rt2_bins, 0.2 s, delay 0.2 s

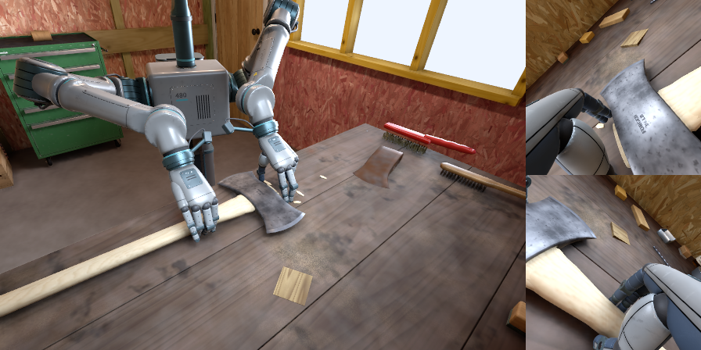R 613 -75 984, 0 0 -100, 96 29 0, 35, tips 14 18 122, 21 69 123, 4 67 122, -13 66 120, -28 94 102. L 559 114 996, -2 0 -100, -95 -31 2, 89, tips 11 4 122, 20 -99 120, 6 -100 123, -8 -31 77, -18 -32 69. Camera 1084 -144 1437, -76 33 -57, 37 93 4

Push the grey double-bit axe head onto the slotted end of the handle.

0 127 130 128 128 128 128 199 128 128 128 128 128 128 128 128 128 128 128 128 128 128 128 129 124 128 128 128 128 10 128 128 128 128 128 128 128 128 128 128 128 128 128 128 128
